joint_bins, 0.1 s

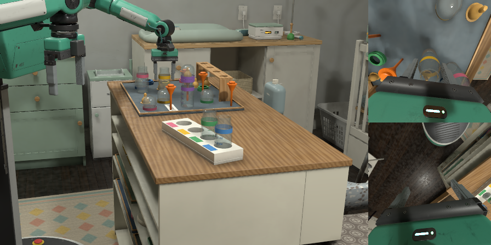R joints 91 64 -81 131 -83 97 -112, 421 -270 1097, 0 0 -100, 0 100 0, 110. L joints 84 110 -104 110 -96 71 -60, 302 648 924, -1 1 -100, -87 -49 0, 62. Torso joints 691. Base. Camera 1116 -1316 1385, -33 90 -30, 94 35 1

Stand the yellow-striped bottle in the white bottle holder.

128 128 128 128 128 128 128 255 128 128 128 128 128 128 128 107 128 128 128 128
